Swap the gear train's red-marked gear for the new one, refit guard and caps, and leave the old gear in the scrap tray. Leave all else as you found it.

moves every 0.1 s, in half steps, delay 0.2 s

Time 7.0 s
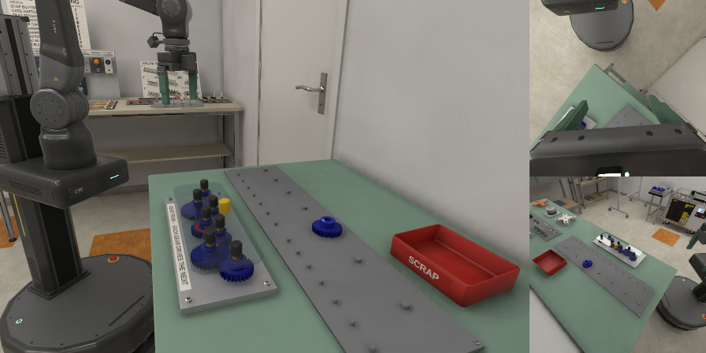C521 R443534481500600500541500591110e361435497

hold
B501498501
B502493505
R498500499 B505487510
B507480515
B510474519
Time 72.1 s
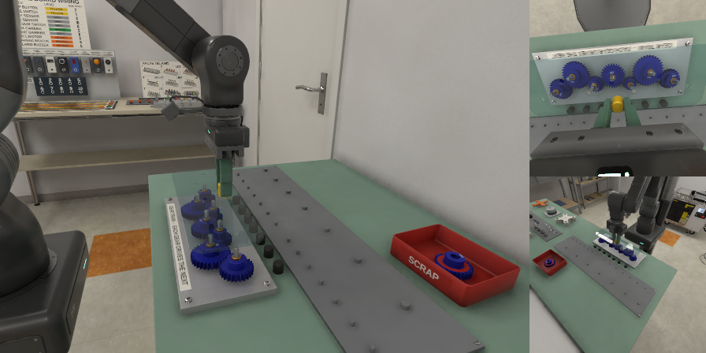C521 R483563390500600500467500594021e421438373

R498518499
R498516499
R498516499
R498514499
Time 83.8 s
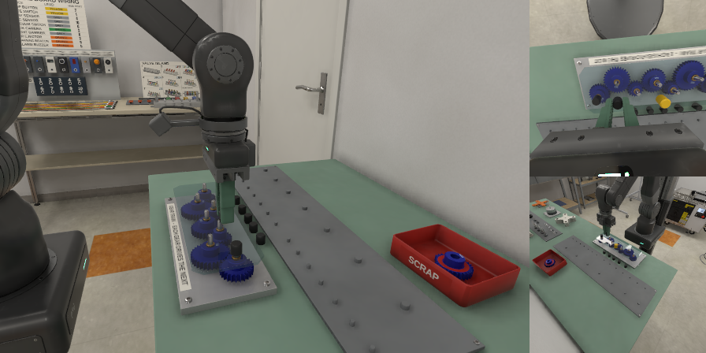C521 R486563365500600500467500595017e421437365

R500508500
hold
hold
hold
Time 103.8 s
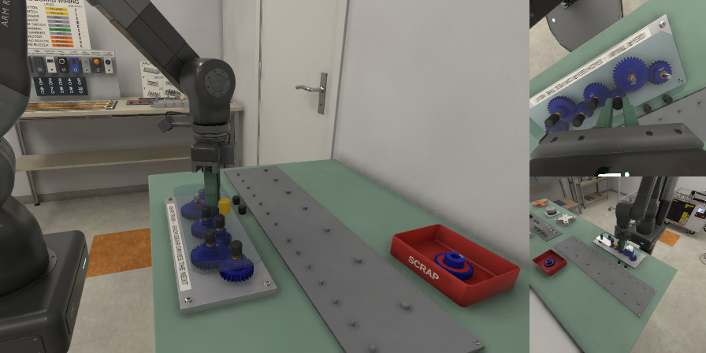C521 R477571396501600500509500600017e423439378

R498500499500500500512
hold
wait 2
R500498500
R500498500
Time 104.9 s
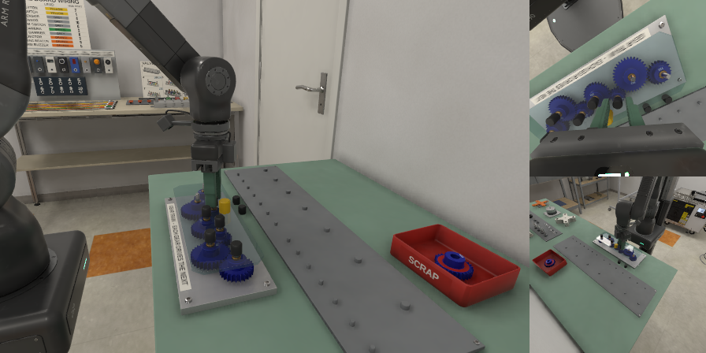C521 R477571396500600500509500600029e422439377

R542480549500472500500
R547502556500470500500
R544530551500470500500
R533552539500470500500
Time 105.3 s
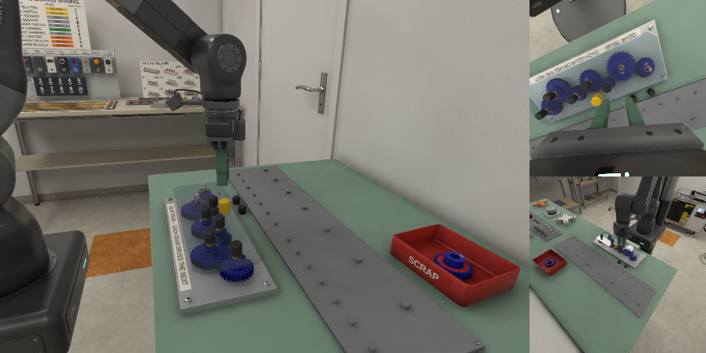C521 R483562402500600500494500600029e421439377

R520560523500474500500
R508554509500480500500
R502538501501488498500
R498522499
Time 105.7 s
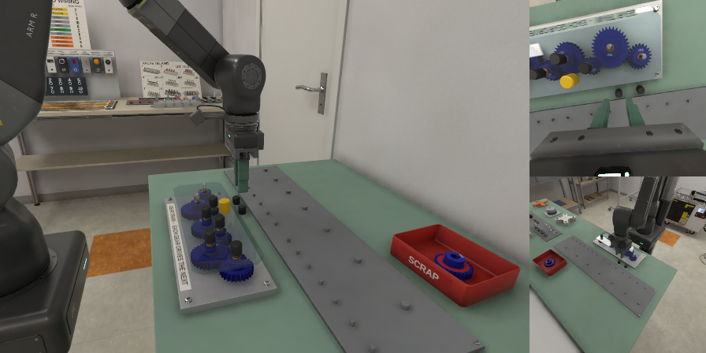C521 R490570411500600500475500597029e432445387

R498508499
hold
hold
R498520499
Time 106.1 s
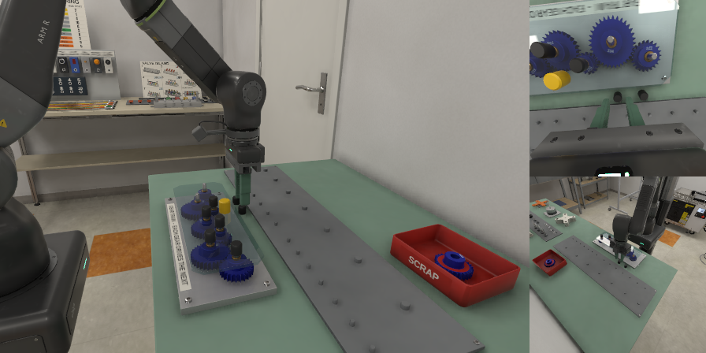C521 R491577412500600500468500595029e436447390

R498538499
R498532499
R498516499
hold
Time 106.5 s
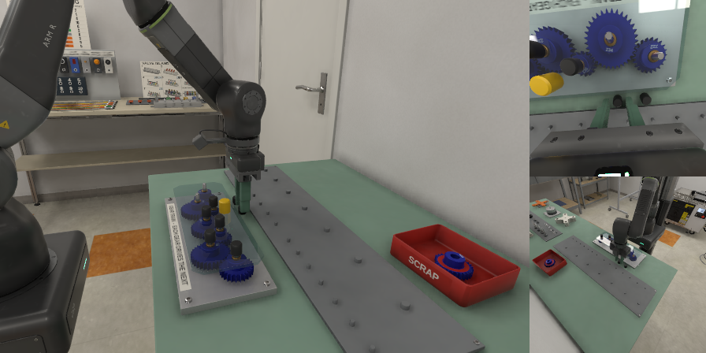C521 R491582412500600500468500595029e438449392

hold
R498498499500500500471
hold
hold
hold
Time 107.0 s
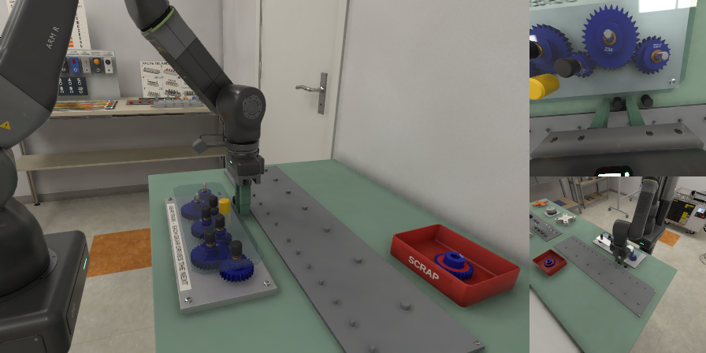C521 R491584412500600500468500595029e439450393

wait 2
R498496499
R498482499
R497464497
R493442497
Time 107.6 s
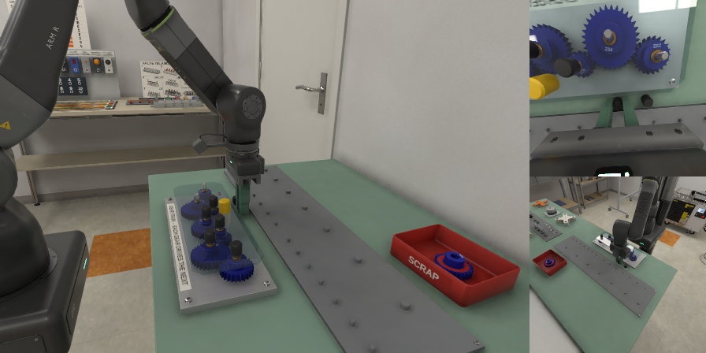C521 R491584412500600500468500595017e439450393

R487426494
R468426489
R447438483
R429462476
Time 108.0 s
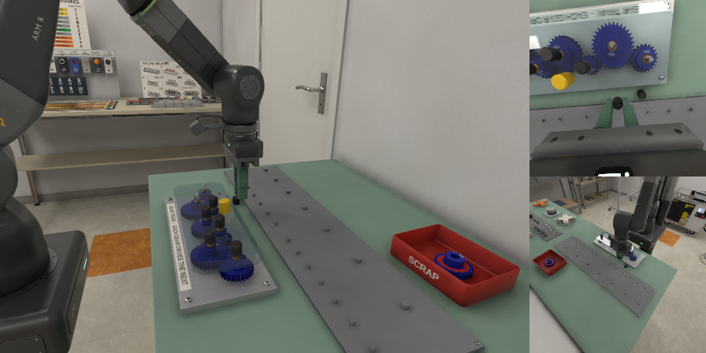C521 R489572411501600500468500595017e432445387

R422484473
R428502475
R441510481
R466514488
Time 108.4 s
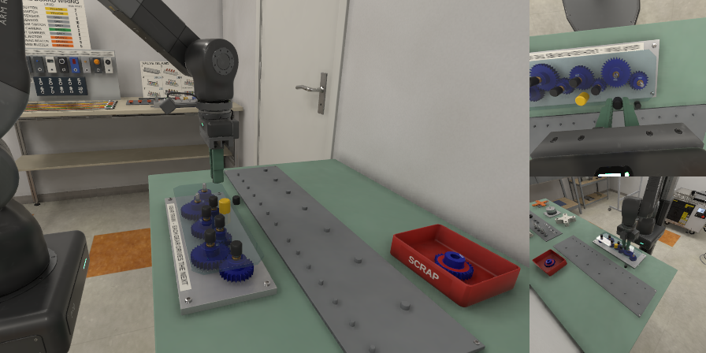C521 R478563407501600500468500595017e417438378

R488514496
hold
hold
hold
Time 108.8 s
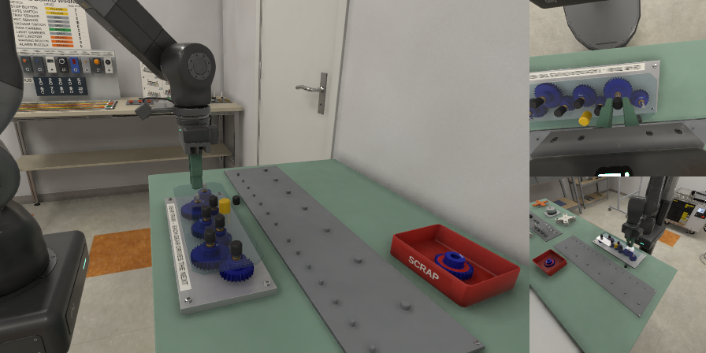C521 R467565404501600500468500595017e414437376

R501508498
R501514498
R500518500
R500520500
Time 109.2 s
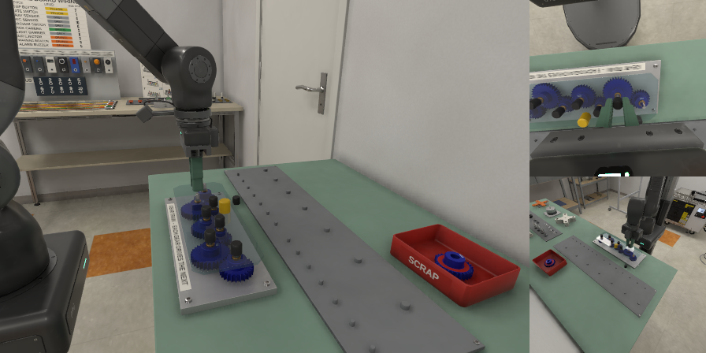C521 R468567404500600500468500595017e414437377

R500524500
R500522500
R500508500
R498502499
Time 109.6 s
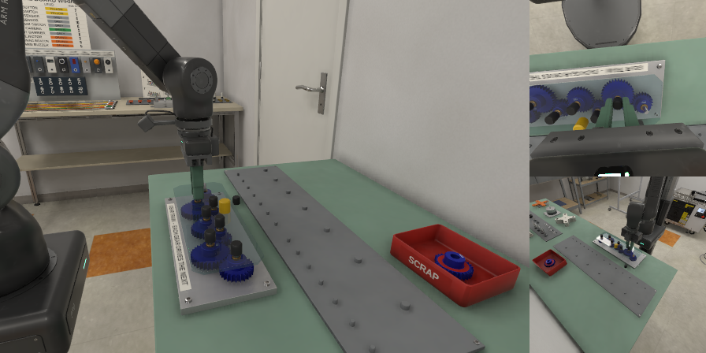C521 R468571404500600500468500595017e418439380

R498500499
hold
hold
R498500499500500500512
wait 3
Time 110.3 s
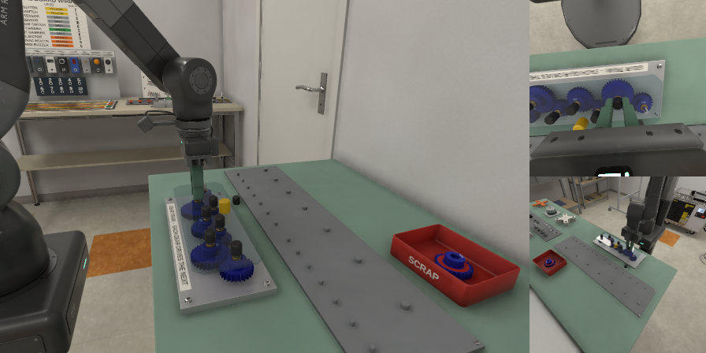C521 R468571404501600500468500595017e418439380

hold
hold
R500488500
R500466500
R513460513
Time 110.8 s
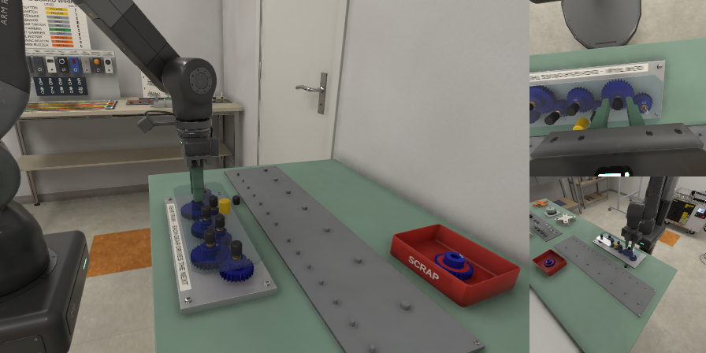C521 R468571404501600500468500595029e418439380

R534472535
R551486554
R558496559
R556510558
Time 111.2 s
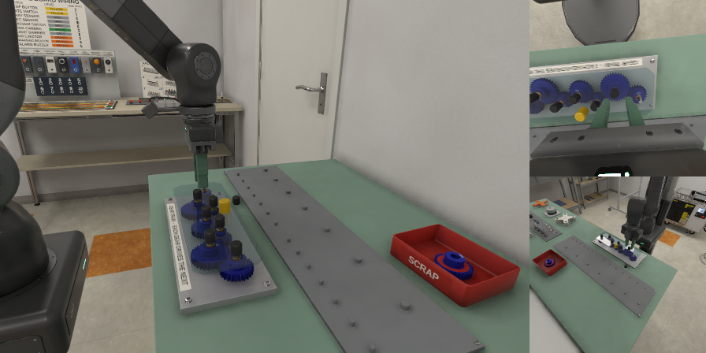C521 R471565407501600500468500595029e416438378

R551526554
R539542541
R522552523
R510546510
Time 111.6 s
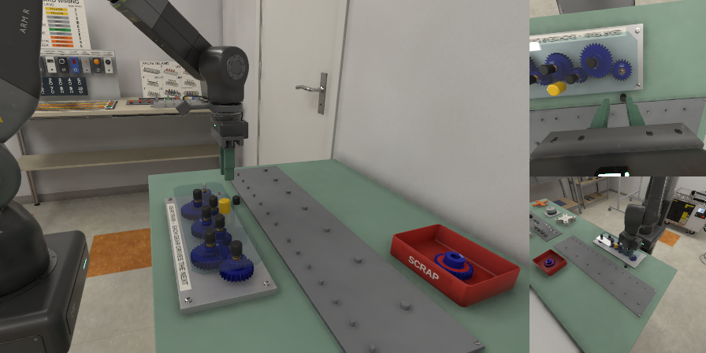C521 R483567420500600500468501595029e426443388

R502530501
R500514497
hold
R498498499
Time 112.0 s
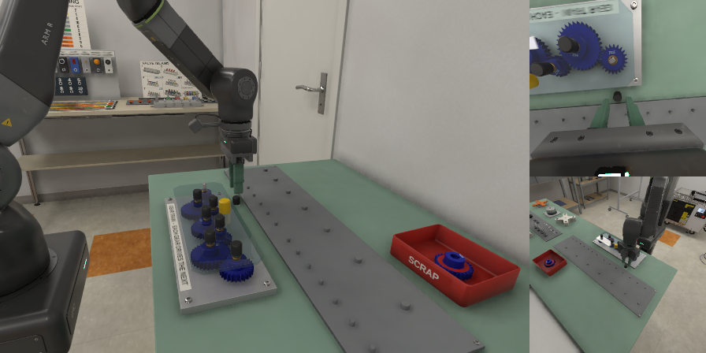C521 R486577424500600500468501595029e433448395

hold
hold
R498520499
R498538499
R498534499
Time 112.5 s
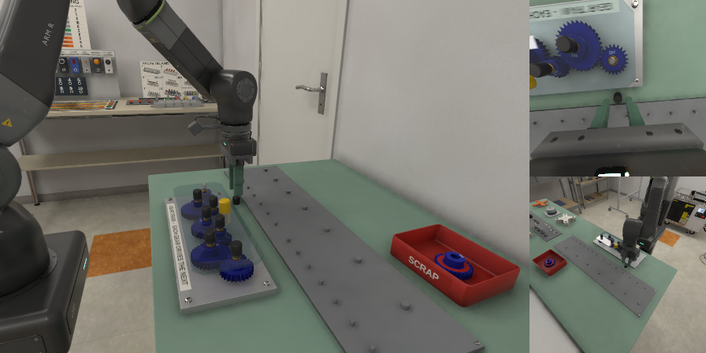C521 R486577424500600500468500595029e433448395

R498516499
hold
hold
R500498497502500501471
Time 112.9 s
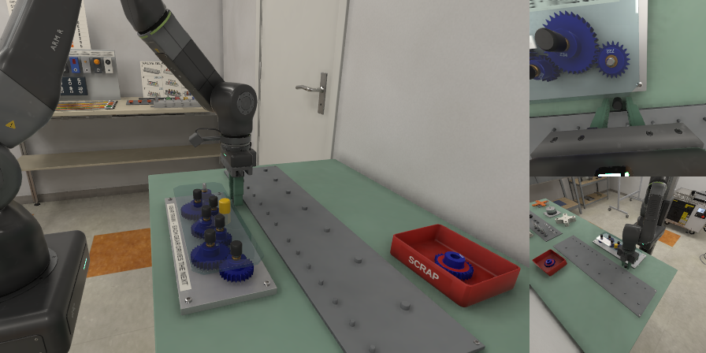C521 R486584424500600500468500595029e436451399

hold
R498498499500500500500
hold
hold
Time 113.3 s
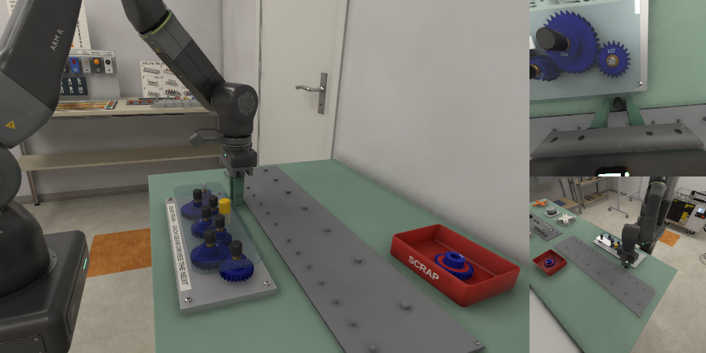C521 R486584424500600500468500595029e437451399

hold
R498496499
R498482499
R498464499
R494436495
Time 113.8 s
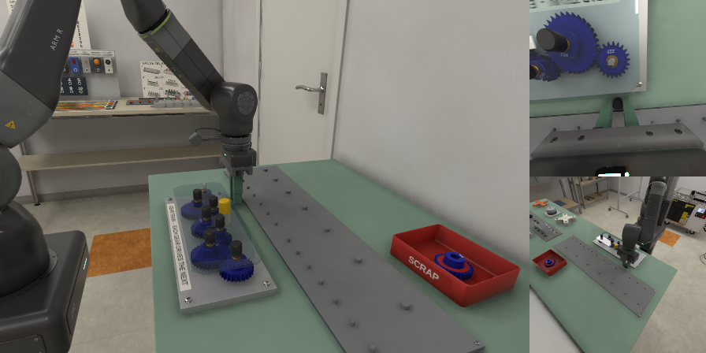C521 R486583424500600500468500595017e436451399

R483416492
R457420486
R434442477
R426476474
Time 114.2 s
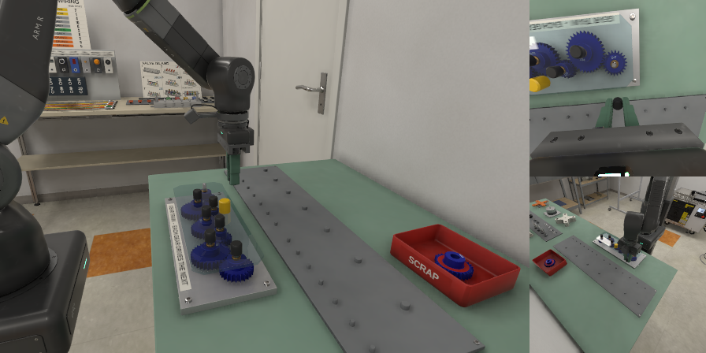C521 R485571423500600500468500595017e429445392

R434502477
R460514486
R487514494
hold
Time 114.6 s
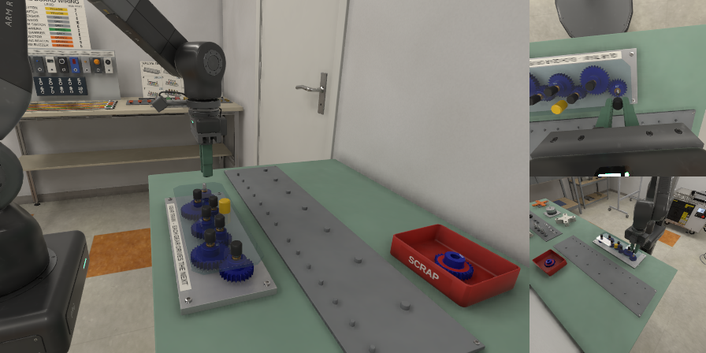C521 R469565418500600500468500595017e417439383

hold
hold
R500506500
R500514500
R498518499
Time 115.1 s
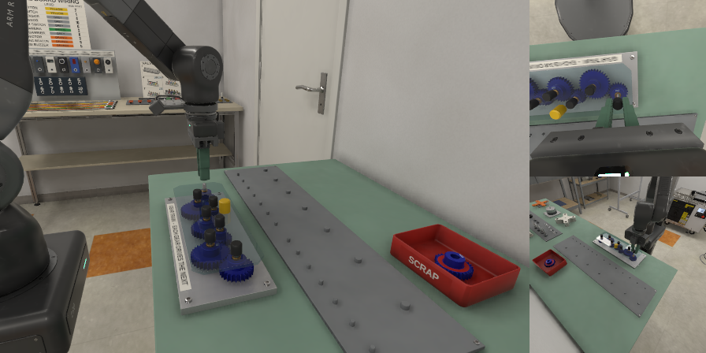C521 R469566418500600500468500595017e417439383

R498520499
R498524499
R498522499
R498508499
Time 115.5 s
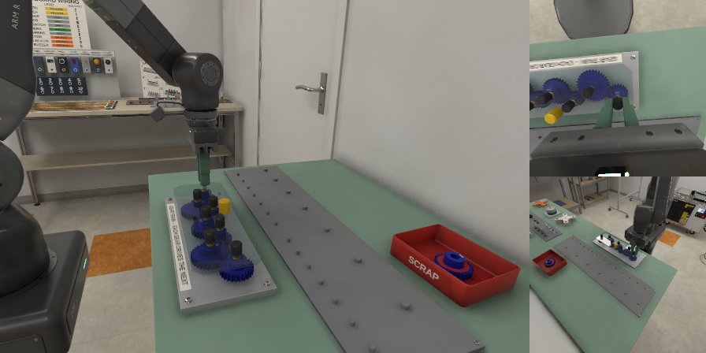C521 R469569418500600500468500595017e419440386

R498500499
hold
hold
R498500499500500500512
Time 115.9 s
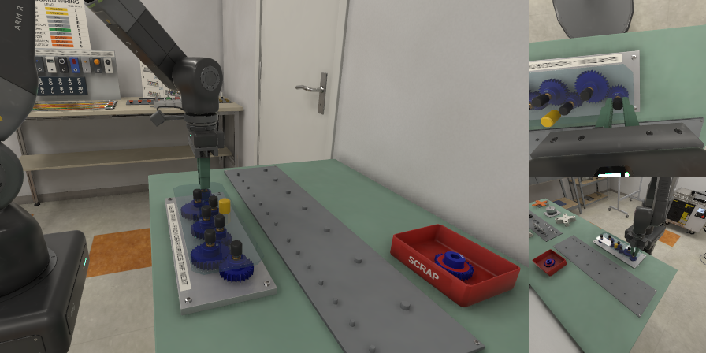C521 R469571418500600500468500595017e419441387

hold
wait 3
R500498500
R500494500
R501476498
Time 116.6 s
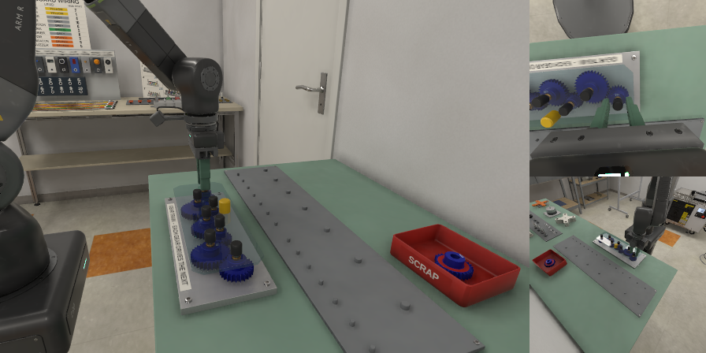C521 R469572418500600500468500595029e420441387

R500454497500500500540
R496428492500500500540
R491410485500500500540
R484408472500500500540
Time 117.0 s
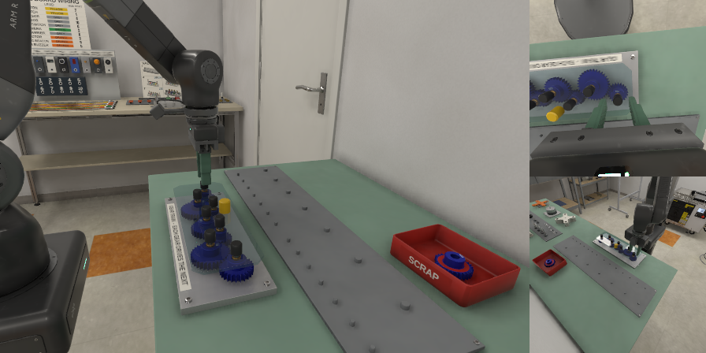C521 R469566418500600500468500595050e417439383

R479418460500500500521
R480440461
R485464470
R493486484499500502500
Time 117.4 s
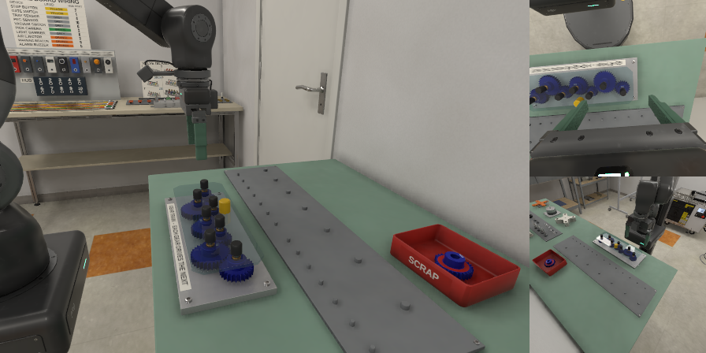C521 R466548412501600500467500595110e404435369

hold
hold
hold
hold
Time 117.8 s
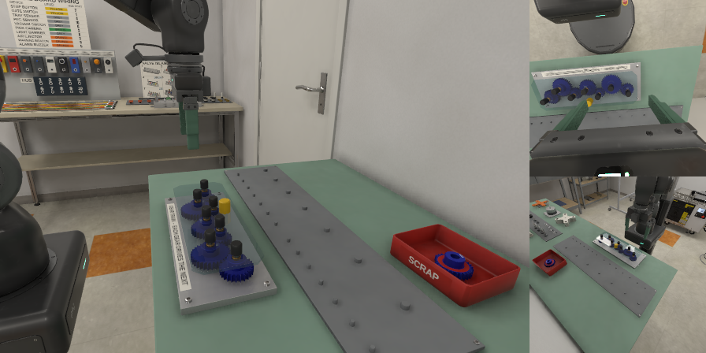C521 R464543408500600500467500595110e400434364

hold
hold
R501500498
hold
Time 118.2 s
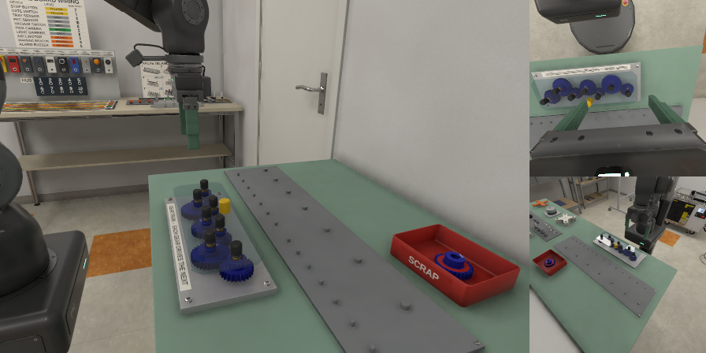C521 R464543408500600500467500595110e400434364

hold
hold
hold
hold
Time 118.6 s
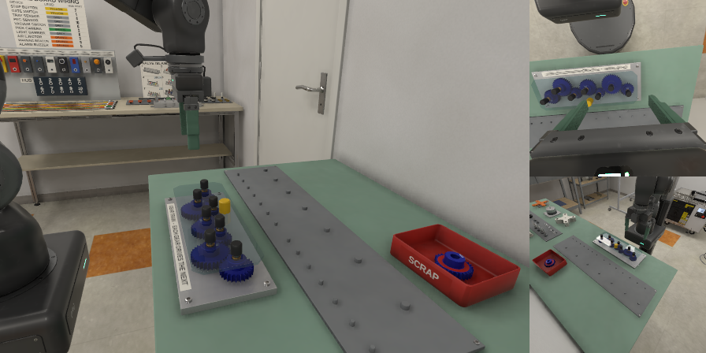C521 R464543408500600500467500595110e400434364

done
